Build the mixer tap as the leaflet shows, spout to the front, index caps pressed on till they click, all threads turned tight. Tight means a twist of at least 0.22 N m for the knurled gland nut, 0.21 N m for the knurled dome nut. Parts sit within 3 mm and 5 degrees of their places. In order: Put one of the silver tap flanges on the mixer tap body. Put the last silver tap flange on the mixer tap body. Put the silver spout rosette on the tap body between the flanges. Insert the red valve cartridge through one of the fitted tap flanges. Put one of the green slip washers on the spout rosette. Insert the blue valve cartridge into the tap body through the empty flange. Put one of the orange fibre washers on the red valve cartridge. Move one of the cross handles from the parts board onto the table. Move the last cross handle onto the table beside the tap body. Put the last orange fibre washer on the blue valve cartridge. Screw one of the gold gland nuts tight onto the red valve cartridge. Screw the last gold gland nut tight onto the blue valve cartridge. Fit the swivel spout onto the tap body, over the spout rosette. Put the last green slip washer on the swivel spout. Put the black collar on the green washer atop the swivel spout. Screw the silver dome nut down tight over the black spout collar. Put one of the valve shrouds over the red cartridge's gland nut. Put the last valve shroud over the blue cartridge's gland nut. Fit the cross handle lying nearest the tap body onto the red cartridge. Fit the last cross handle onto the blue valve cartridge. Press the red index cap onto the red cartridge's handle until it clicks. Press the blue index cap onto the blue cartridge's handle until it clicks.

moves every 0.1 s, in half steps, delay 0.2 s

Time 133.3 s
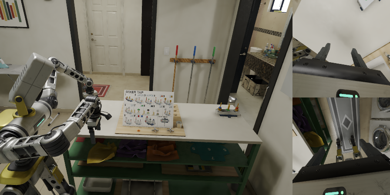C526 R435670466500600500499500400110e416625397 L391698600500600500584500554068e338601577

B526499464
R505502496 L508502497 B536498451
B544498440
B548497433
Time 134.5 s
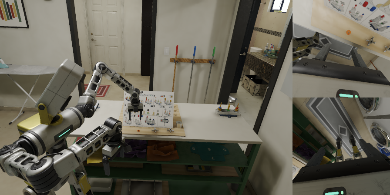C526 R471670409500600500454500411110e423625355 L492698549500600500599500511068e436601551

L495498504
hold
hold
hold
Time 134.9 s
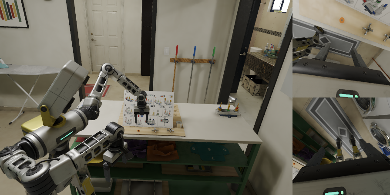C526 R472670405500600500452500412110e423625354 L497698545500600500600500508068e438601550

L513506508
L528514522
L545522531
L561528539
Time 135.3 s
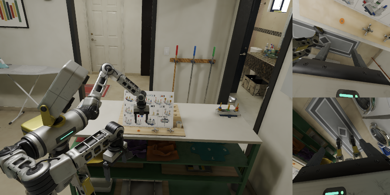C526 R472670405500600500452500412110e423625354 L500699547500600500600500508068e441603551

L573532546
L577536550
L571532547
L562528541
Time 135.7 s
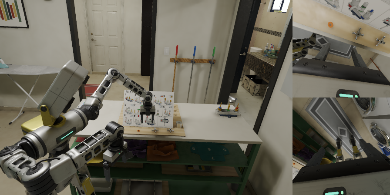C526 R472670405500600500452500412110e423625354 L515706556500600500600500508068e452616555

L547520530
L530514520
L515506511
hold
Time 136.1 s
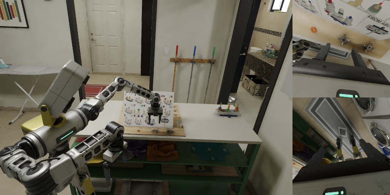C526 R473670405500600500452500412110e423625354 L525711563500600500600500508068e458629556

hold
hold
hold
hold
hold
